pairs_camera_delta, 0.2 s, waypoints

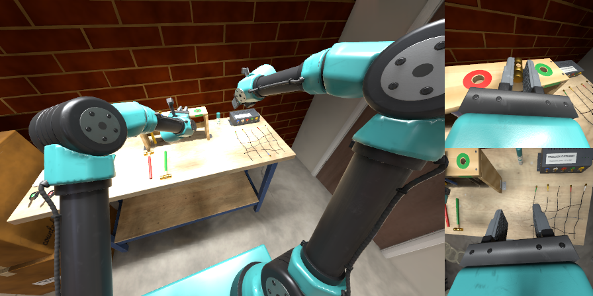R 84 -213 702, -29 14 95, 89 -31 32, 48. L -208 -202 798, 8 -69 72, 100 5 -6, 19. Camera 626, 0 -73 -69

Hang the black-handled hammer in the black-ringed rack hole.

L: position x=+0 y=+0 z=+0 grip=+15
